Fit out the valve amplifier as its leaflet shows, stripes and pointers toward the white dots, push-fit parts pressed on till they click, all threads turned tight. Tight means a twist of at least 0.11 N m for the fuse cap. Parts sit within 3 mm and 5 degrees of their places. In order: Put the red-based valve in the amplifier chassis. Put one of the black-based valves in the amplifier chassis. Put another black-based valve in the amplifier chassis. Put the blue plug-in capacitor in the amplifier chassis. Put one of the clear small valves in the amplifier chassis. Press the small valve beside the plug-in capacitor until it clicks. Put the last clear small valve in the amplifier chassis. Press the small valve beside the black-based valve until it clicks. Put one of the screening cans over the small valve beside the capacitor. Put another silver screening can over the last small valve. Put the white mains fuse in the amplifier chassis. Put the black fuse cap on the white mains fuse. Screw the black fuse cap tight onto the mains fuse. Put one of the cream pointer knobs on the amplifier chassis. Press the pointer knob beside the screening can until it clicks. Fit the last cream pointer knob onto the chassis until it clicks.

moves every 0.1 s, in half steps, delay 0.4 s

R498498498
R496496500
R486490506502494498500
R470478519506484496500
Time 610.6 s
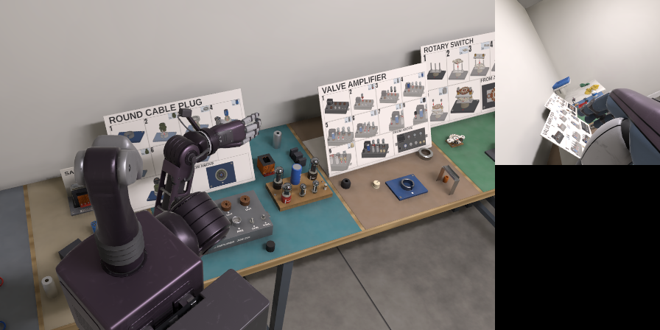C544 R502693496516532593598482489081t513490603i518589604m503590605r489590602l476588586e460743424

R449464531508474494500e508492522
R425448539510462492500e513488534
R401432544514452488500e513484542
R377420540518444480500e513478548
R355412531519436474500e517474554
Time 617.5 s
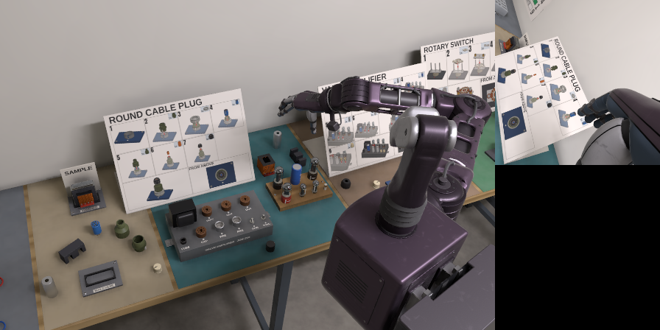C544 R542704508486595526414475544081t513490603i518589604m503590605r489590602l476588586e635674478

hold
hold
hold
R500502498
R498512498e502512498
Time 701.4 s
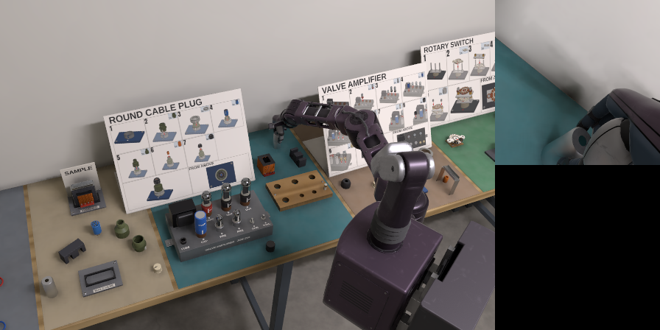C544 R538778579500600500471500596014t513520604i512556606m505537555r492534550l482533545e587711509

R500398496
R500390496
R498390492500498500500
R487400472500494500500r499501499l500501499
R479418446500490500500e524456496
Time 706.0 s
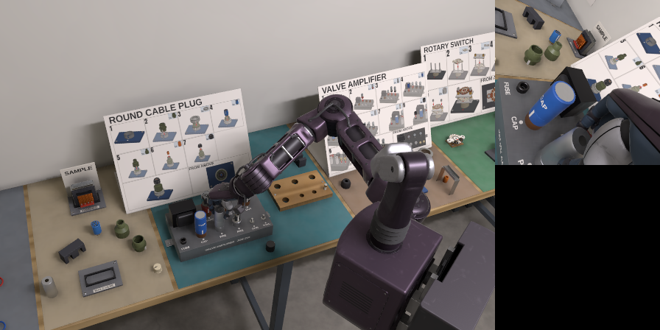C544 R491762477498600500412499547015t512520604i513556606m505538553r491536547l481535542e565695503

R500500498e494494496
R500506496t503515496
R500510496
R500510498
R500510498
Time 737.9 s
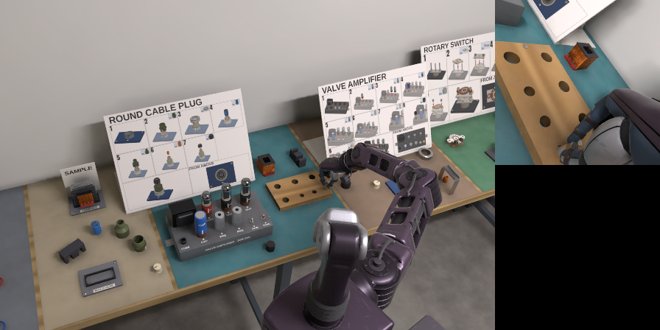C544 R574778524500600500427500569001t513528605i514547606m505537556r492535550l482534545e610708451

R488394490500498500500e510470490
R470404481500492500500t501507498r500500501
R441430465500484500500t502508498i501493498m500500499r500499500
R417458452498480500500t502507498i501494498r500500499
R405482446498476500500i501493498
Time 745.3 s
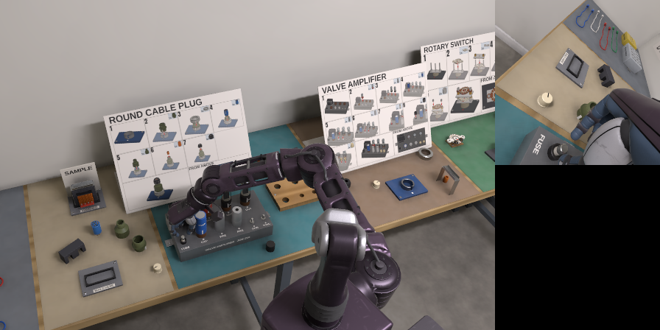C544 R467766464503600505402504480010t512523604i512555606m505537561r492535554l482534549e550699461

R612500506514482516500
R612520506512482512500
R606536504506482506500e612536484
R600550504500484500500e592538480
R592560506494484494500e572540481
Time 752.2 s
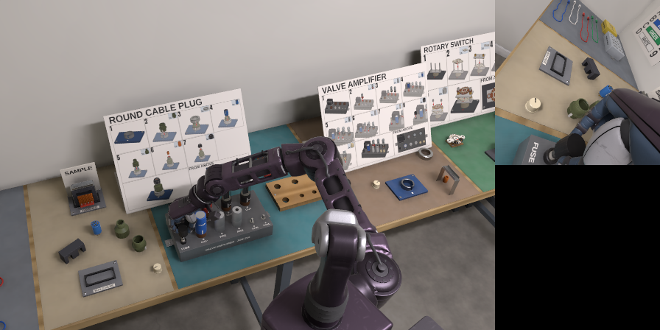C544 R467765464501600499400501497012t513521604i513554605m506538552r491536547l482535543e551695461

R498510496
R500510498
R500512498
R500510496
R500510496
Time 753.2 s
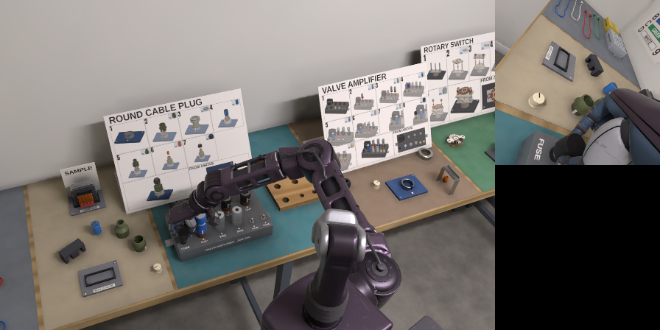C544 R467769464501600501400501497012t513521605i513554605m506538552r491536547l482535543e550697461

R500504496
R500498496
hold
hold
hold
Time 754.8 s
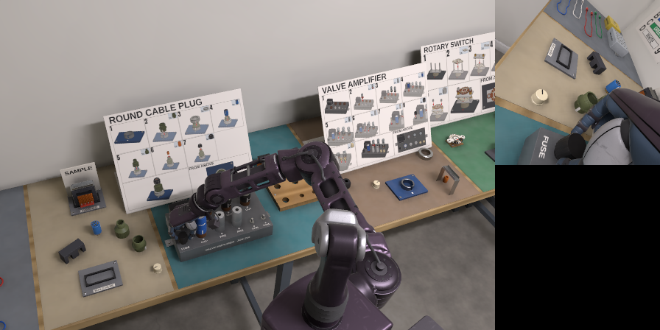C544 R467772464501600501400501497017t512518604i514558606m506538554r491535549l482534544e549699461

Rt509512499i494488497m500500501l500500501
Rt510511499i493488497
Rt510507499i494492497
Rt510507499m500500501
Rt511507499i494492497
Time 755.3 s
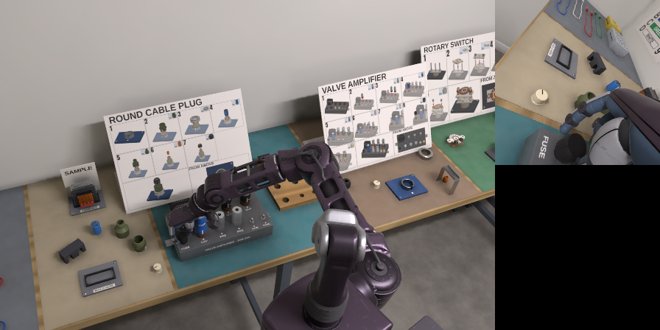C544 R467772464501600501400501497006t498526605i527550606m506538556r492535551l482533546e549699461

Rt511508498i494492496
Rt511510497i493492496r500500501
Rt511511497i494491496
Rt511512496i495490496
hold
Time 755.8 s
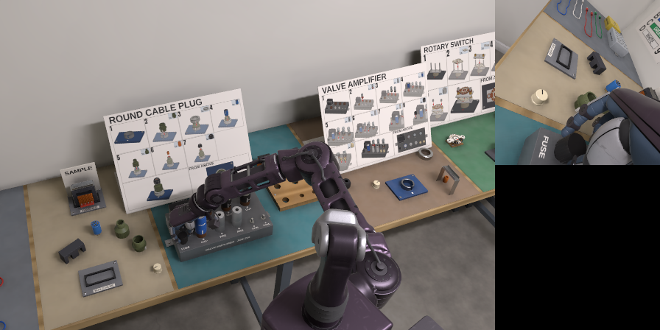C544 R467772464501600501400501497007t502524605i523550606m506538557r492535551l482533547e549699461

hold
Rt502498500i498502500
Rt501495500i498505500
Rt499496500i500504500
Rt494498500i506502500
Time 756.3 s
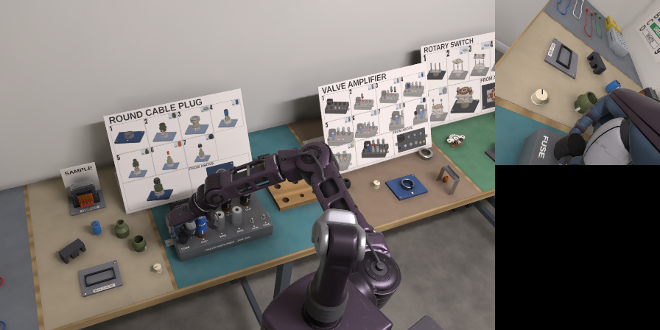C544 R466772464501600501400501497012t512521605i514554606m506538558r492535552l482533547e549699461

Rt487502500i512498500
Rt485506500i514494500
Rt489508500i509493500
Rt498510500i502491499
Rt506512499i495489497
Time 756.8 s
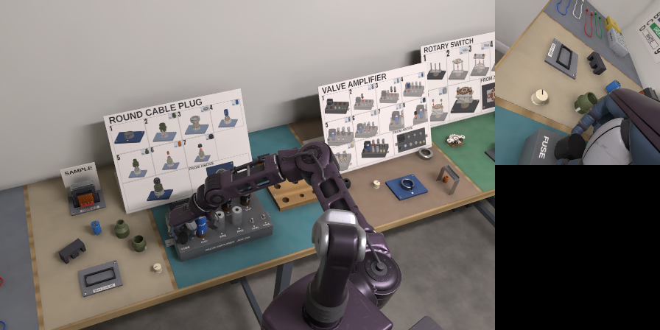C544 R467772464501600501400501497018t512517605i514559606m506538558r492535552l482533547e549699461

Rt510512499i493488497
Rt511508500i494491498
Rt511507499i495492497
Ri495492497
Rt511508498i494492496
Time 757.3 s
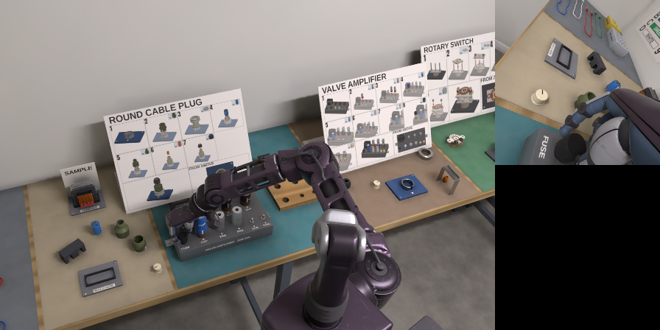C544 R467772464501600501400501497005t499526605i526549605m506538558r492535552l482533547e549699461

Rt511509497i493492496
Rt511510497i493491496
Rt510512496i494490496
Rt509513496
hold
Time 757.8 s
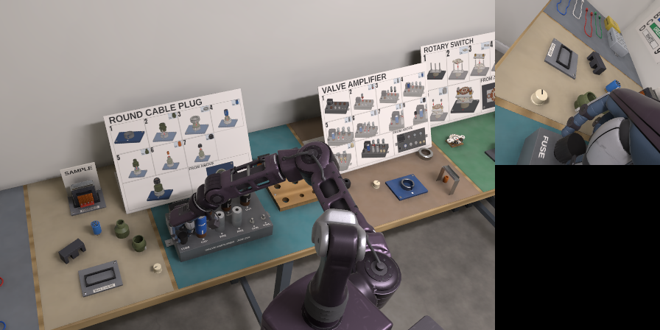C544 R466772464501600501400501497008t503524605i523550606m506538558r492535552l482533547e549699461

Rt503500500i499501500
Rt502496500i499504500
Rt501496500i499504500
Rt496497500i503503500
Rt489501500i510500500
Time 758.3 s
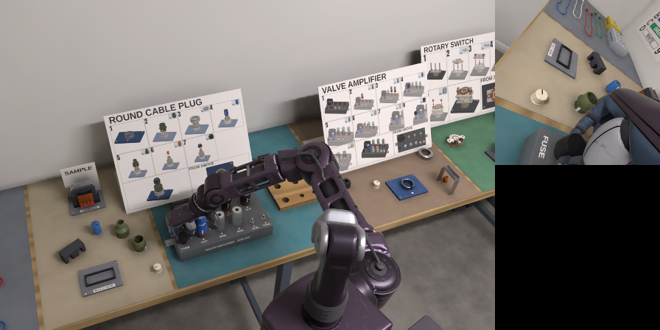C544 R466772464501600501400501497012t513521605i513554606m506538558r492535552l482533547e549699461

Rt485505500i514495500
Rt486507500i512493500
Rt494508499i505492499
Rt503511499i497490498
Rt509513499i493488497
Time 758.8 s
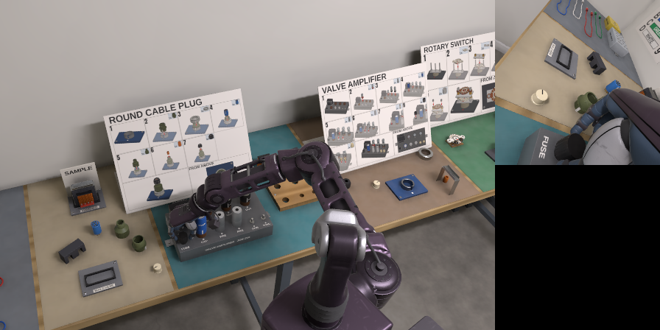C544 R467772464501600501400501497019t510517605i516559606m506538558r492535552l482533547e549699461

Rt511508500
hold
Rt511507499i495492497
Rt511508498i494492496
Rt511509497i493492496
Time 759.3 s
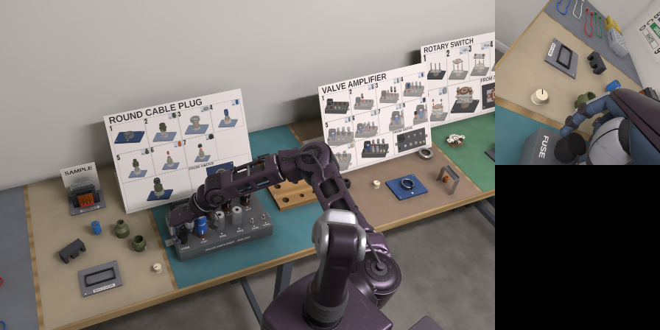C544 R467772464501600501400501497004t499527605i525549605m506538558r492535552l482533547e549699461

Rt511510497i493492496
Rt511511497i494491497
Rt510512497i495490497
Rt509513496
Rt504500500i497500500
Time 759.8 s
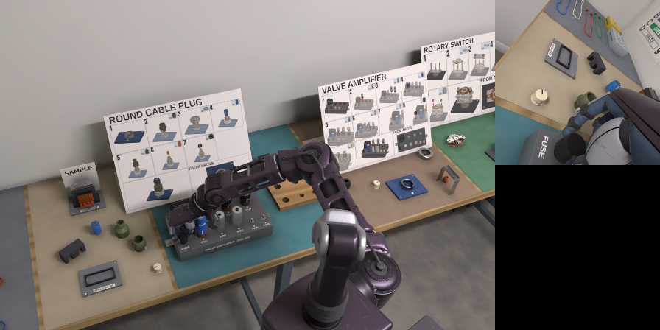C544 R466772464501600501400501497009t504523605i522551606m506538558r492535552l482533547e549699461

Rt502497500i498503500
Rt501496500i499504500
Rt498497499i501503499
Rt492499499i507501499
Rt486503500i513497500
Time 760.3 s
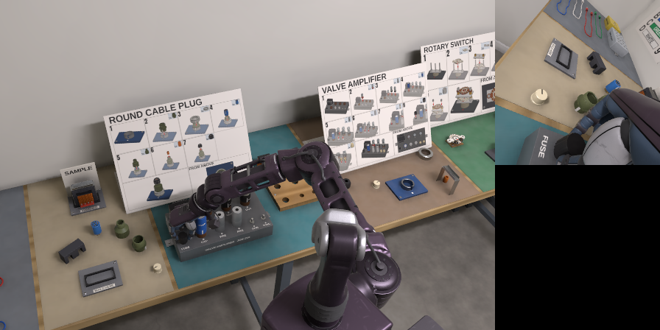C544 R467772464501600501400501497013t514521605i513555606m506538558r492535552l482533547e549699461

Rt485507500i514494500
Rt491508500i508493500
Rt500510500i500491499
Rt507512499i494488497
Rt510512499i493488497
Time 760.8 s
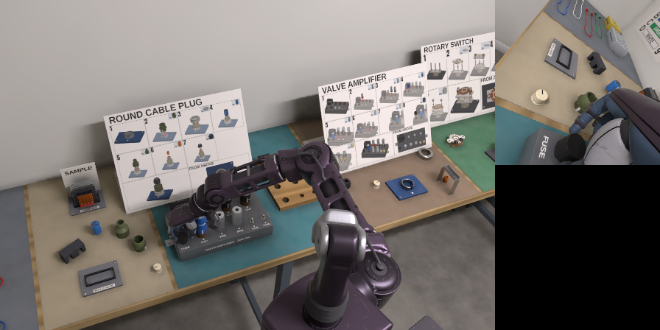C544 R467772464501600501400501497017t507518605i519558606m506538558r492535552l482533547e549699461

Rt511508499i495492497
Rt511507499i495492497
Rt511507499i494492497
Rt511508498i494492496
Rt511509497i493492496
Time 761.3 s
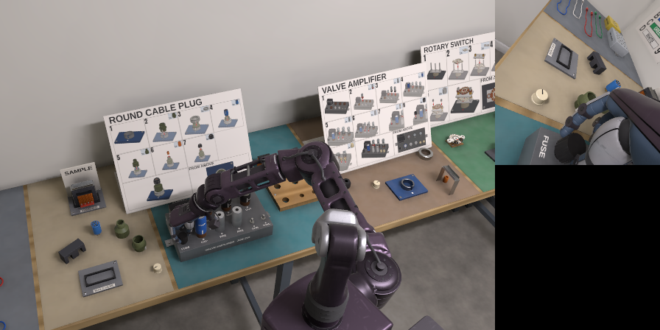C544 R467772464501600501400501497004t500527605i525548605m506538558r492535552l482533547e549699461

Rt511511497i494491496
Rt510512497i494490497
Rt509513497
Rt508513496
Rt503499499i498501499
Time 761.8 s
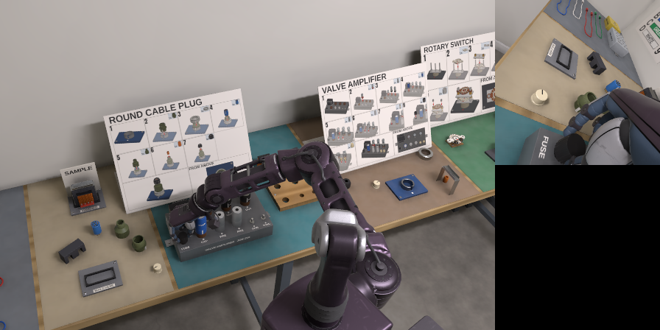C544 R466772464501600501400501497010t505523605i521552606m506538558r492535552l482533547e549699461

Rt501496499i498504499
Rt499496500i499504500
Rt495498500i505503500
Rt488501500i511499500
Rt485505500i514494500
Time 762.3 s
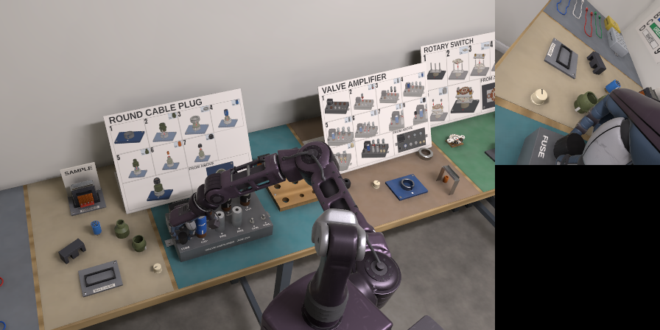C544 R466772464501600501400501497013t514521605i513555606m506538558r492535552l482533547e549699461

Rt488508500i510493500
Rt497509500i504492499
Rt505511499i497490498
Rt509512499i493488497
Rt511508500i494491498
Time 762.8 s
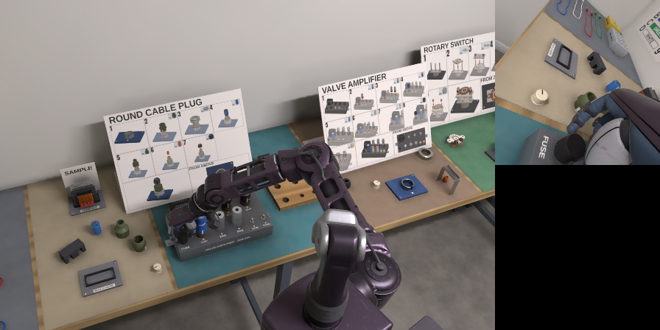C544 R467772464501600501400501497016t503519605i523557606m506538558r492535552l482533547e549699461

hold
Rt511508499i495492497
Rt510508498i494492496
Rt511509497i494492496
Rt511510497i494491496
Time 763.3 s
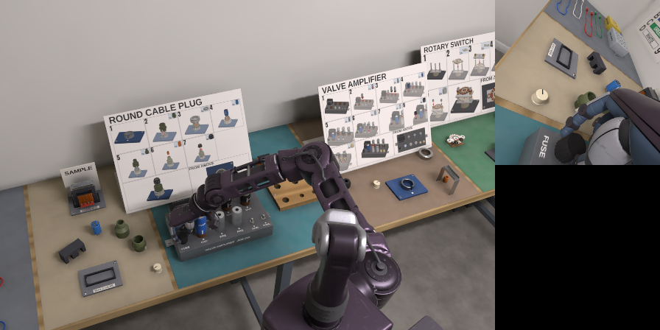C544 R467772464501600501400501497005t500526605i525549606m506538558r492535552l482533547e549699461

Rt511511496i494491496
Ri495490496
Rt508513496
Rt503500500i497501500
Rt502497500i499503500
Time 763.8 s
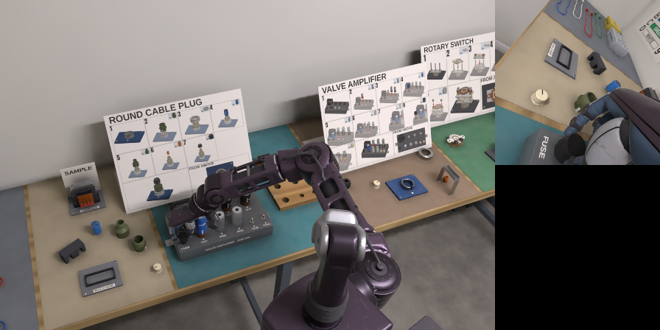C544 R466772464501600501400501497011t507522605i520552606m506538558r492535552l482533547e549699461

Rt501496500i499504500
Rt497497500i502503500
Rt490500500i508501500
Rt485504500i513496500
Rt486507500i513493500
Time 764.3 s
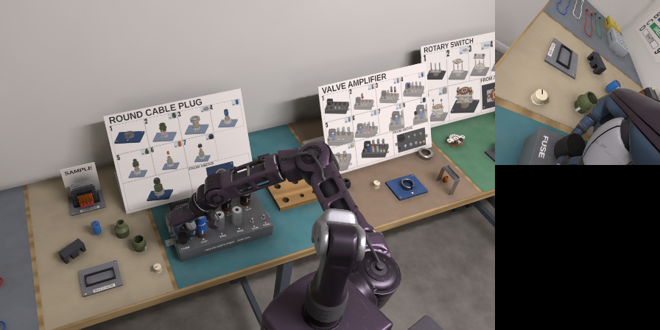C544 R466772464501600501400501497015t514520605i512556606m506538558r492535552l482533547e549699461

Rt493508500i507492500
Rt502510499i499491498
Rt509512499i494488497
Rt509512498i493489496
Rt510507500i494492498
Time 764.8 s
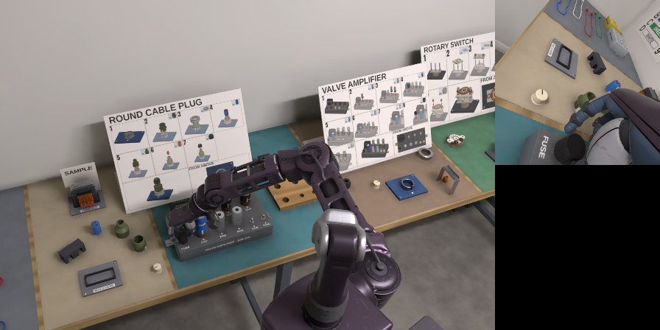C544 R467772464501600501400501497014t500520605i525555606m506538558r492535552l482533547e549699461

Rt510507499
Rt511507499i495492497
Rt511509498i494492496
Rt511510497i494491496
Rt511511496i494491496
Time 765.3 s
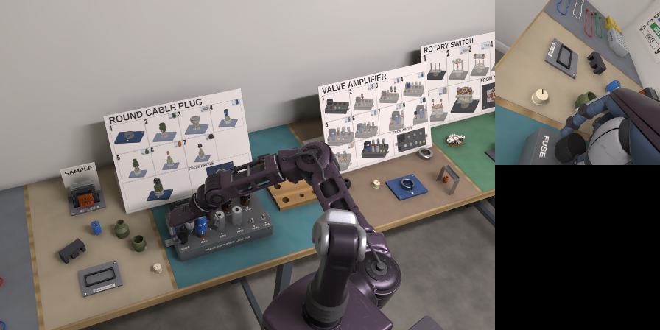C544 R467772464501600501400501497005t500526605i524549606m506538558r492535552l482533547e549699461

Rt510512496i495490496
hold
Rt506513497
Rt502498500i498502500
Rt501496500i498505500
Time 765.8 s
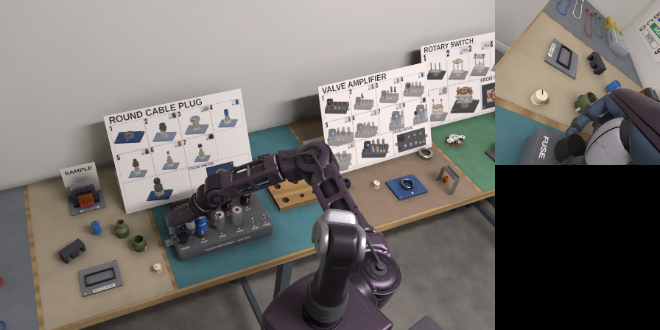C544 R466772464501600501400501497011t508522605i518553606m506538558r492535552l482533547e549699461

Rt499496500i500504500
Rt493498500i506502500
Rt487502500i512498500
Rt485506500i514494500
Rt489508500i509493500
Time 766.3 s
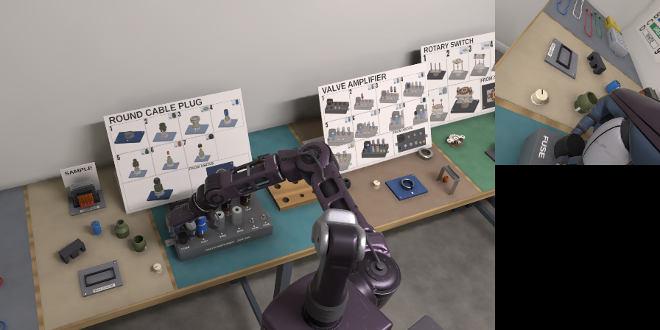C544 R466772464501600501400501497015t514519605i512556606m506538558r492535552l482533547e549699461

Rt498509499i502491499
Rt506512499i495489498
Rt510512498i493488496
Rt511508499i495491497
Ri495492497
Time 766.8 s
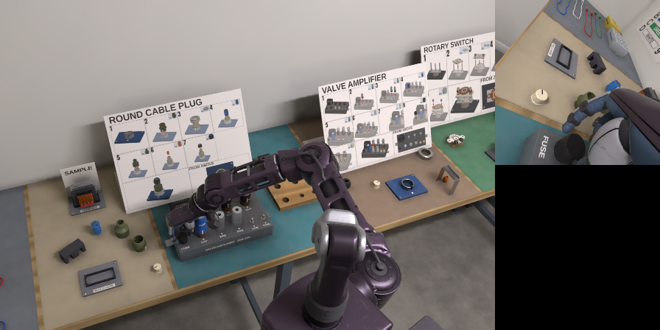C544 R467772464501600501400501497012t498522605i527554606m506538558r492535552l482533547e549699461

Rt510507499i494492497
Rt510508498i493492496
Rt511509497i493492496
Rt511510497i494491496
Rt511512497i495490497
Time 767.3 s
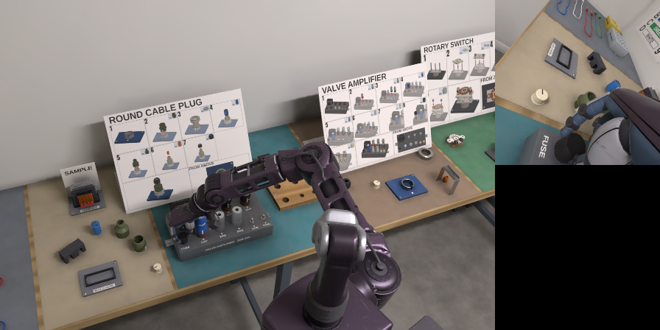C544 R467772464501600501400501497005t501526605i525549606m506538558r492535552l482533547e549699461

Rt509513497i496489497
Rt508513496
Rt503500499i498501499
Rt501496500i499504500
Rt500496500
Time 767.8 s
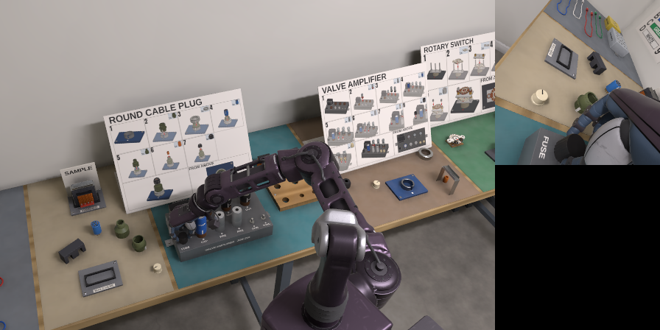C544 R466772464501600501400501497012t509521605i516554606m506538558r492535552l482533547e549699461

Rt496497500i504503500
Rt489500500i510499500
Rt485505500i514495500
Rt486507500i512493500
Rt494509500i505492499
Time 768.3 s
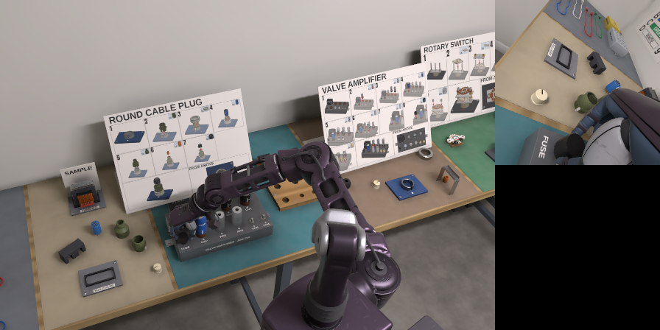C544 R467772464501600501400501497017t514519605i512558606m506538558r492535552l482533547e549699461

Rt504511499i498490498
Rt509513499i493488497
Rt512508499
hold
Ri494492497
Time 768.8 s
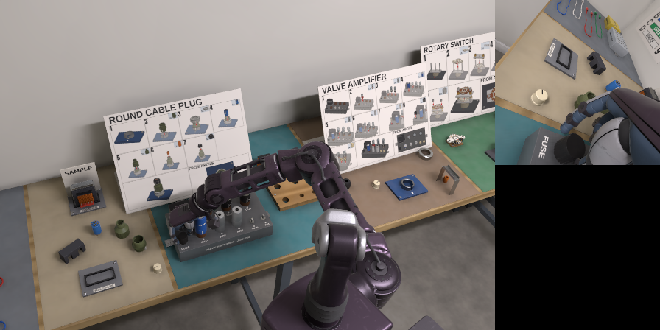C544 R467772464501600501400501497009t497523605i528552606m506538558r492535552l482533547e549699461

Rt510508498i494492496
Rt510509498i493492496
Rt511510497
Rt511511497i494491496
Rt511512496i495490496
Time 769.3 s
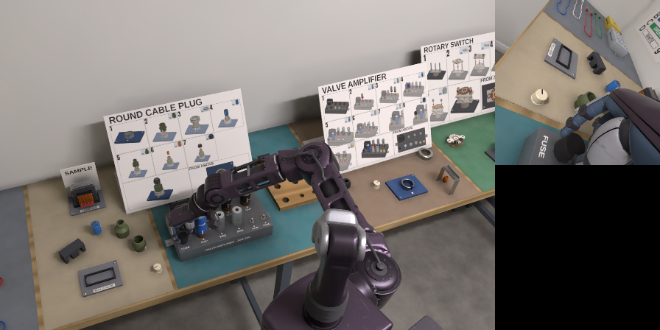C544 R467772464501600501400501497006t502525605i524549606m506538558r492535552l482533547e549699461

hold
Rt504500500i497501500
Rt502498500i499503500
Rt501496500i499505500
Rt498497500i501503500
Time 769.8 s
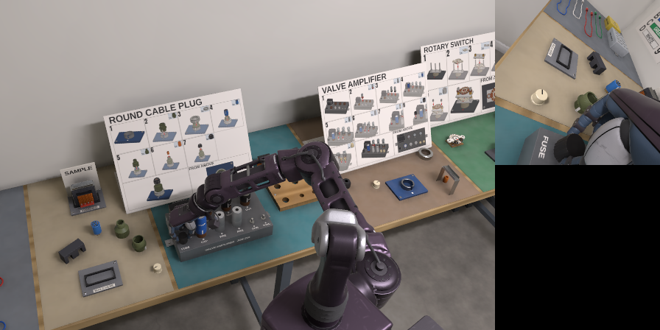C544 R466772464501600501400501497012t510521605i516554606m506538558r492535552l482533547e549699461

Rt492499500i507501500
Rt486503500i512496500
Rt486507500i514493500
Rt491508500i508493500
Rt500510499i501491498
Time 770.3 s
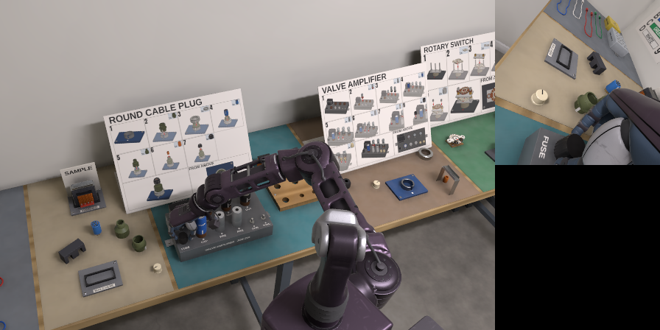C544 R467772464501600501400501497018t514518605i513559606m506538558r492535552l482533547e549699461

Rt507512499i494489497
Rt510512498i493488496
Rt510507500i494492498
Rt511507499
Ri494492497
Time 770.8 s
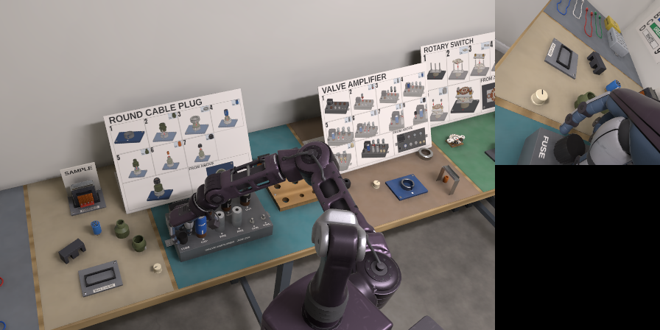C544 R467772464501600501400501497007t498525605i527551606m506538558r492535552l482533547e549699461

Rt511509498i494492496
Rt511510497i494492496
Rt511511497i494491496
Rt511512496i495490496
Ri496489496
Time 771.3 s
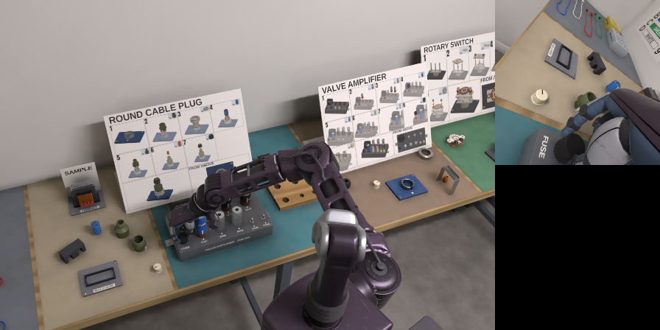C544 R467772464501600501400501497007t503524605i523550606m506538558r492535552l482533547e549699461

Rt507513496
Rt502499500i498502500
Rt501496500i499505500
Rt500496500
Rt495497500i505502500
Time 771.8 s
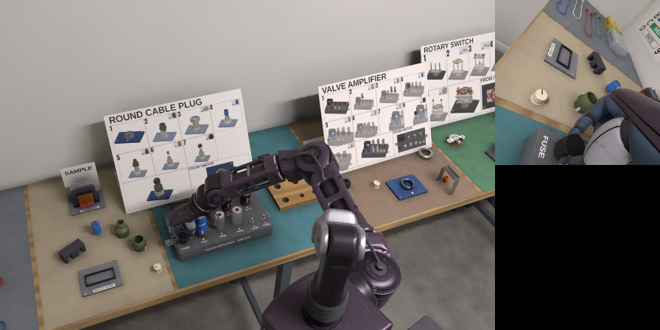C544 R466772464501600501400501497012t512521605i514554606m506538558r492535552l482533547e549699461

Rt488501500i511498500
Rt484505500i514494500
Rt488508500i510493500
Rt497509499i504492499
Rt505511499i497490498
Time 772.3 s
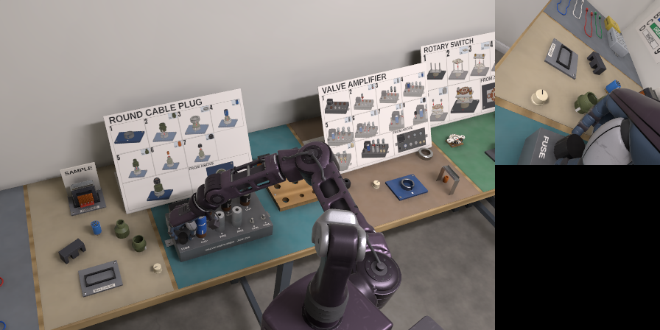C544 R467772464501600501400501497018t513518605i513559606m506538558r492535552l482533547e549699461

Rt509512499i493488497
Rt511508500i494491498
Rt510507499
Rt511508499i495492497
Rt510509498i494492496
